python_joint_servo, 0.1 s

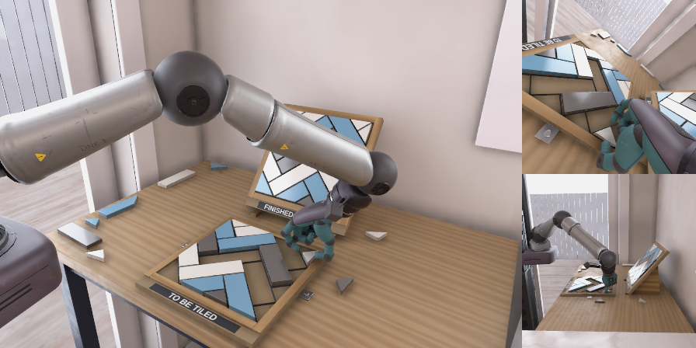R joints 54 72 9 46 19 87 -135, 473 -383 20, 0 0 -100, 17 99 0, 21, tips 17 22 107, 17 72 108, 6 44 73, -10 42 63, -22 39 58. Torso joints 733. Base. Camera -192 -581 501, 84 38 -40, 41 -91 0
arm.servo_j([0.944, 1.265, 0.155, 0.807, 0.334, 1.511, -2.364])
arm.gripper.move(0.021)
arm.move_thumb(0.017, 0.022, 0.107)
arm.move_index(0.017, 0.072, 0.108)
arm.move_middle(0.006, 0.044, 0.073)
arm.move_ring(-0.010, 0.042, 0.063)
arm.move_little(-0.022, 0.039, 0.058)
torso.move(0.733)
base.move(0.000, 0.000, 0.000)

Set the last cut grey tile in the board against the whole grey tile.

arm.servo_j([0.944, 1.261, 0.155, 0.806, 0.334, 1.516, -2.362])
arm.move_thumb(0.016, 0.021, 0.107)
arm.move_index(0.016, 0.072, 0.108)
arm.move_middle(0.006, 0.044, 0.074)
arm.move_ring(-0.010, 0.042, 0.064)
arm.move_little(-0.021, 0.039, 0.059)
